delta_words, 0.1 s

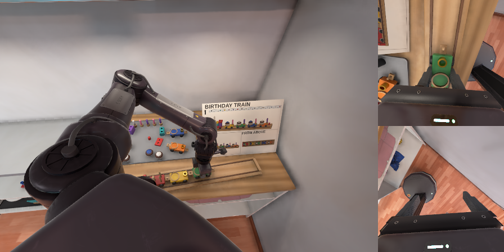R 408 449 -167, 0 100 0, 74 0 -67, 110. L 59 666 306, 0 100 0, 17 0 -99, 43. Base. Head 42 48. Camera 721, 0 74 67, 100 0 0

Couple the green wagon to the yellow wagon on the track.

R right 0 L down 6 close 10 B500500500
